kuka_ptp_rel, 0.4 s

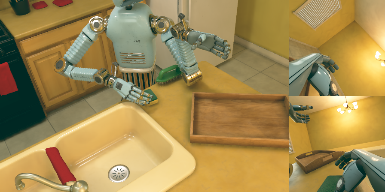R joints 37 46 -52 125 54 -25 53, 382 117 244, -41 69 -60, 76 62 18, 108, tips 16 23 126, 25 155 127, 7 155 127, -11 156 122, -28 156 103. L joints 36 34 29 144 -11 -100 105, 460 441 561, 100 -9 4, -9 -99 5, 108, tips 16 -23 126, 25 -155 127, 7 -155 127, -11 -156 122, -28 -156 103. Torso joints 386. Camera 1563 432 1227, -75 -20 -63, -18 98 -9

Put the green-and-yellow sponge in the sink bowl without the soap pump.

R: PTP_REL {A1 -3.53, A2 -5.61, A3 -1.06, A4 -1.28, A5 -6.66, A6 -1.73, A7 0.32}
L: PTP_REL {A1 0.01, A2 -0.02, A3 -0.05, A4 -0.03, A5 -0.03, A6 0.03, A7 0.02}
